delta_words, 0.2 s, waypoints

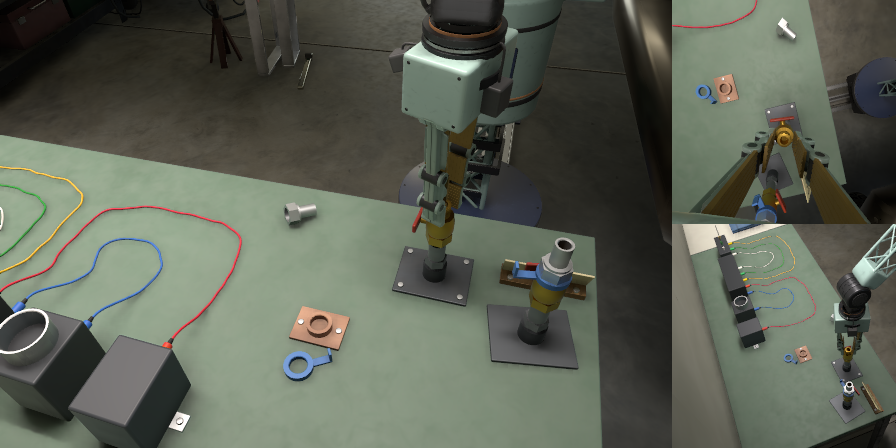R 125 507 542, 0 100 0, 64 0 77, 35. Base. Camera 680, -4 71 70, 100 6 0

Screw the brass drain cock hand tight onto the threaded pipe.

R right 0 ccw 20
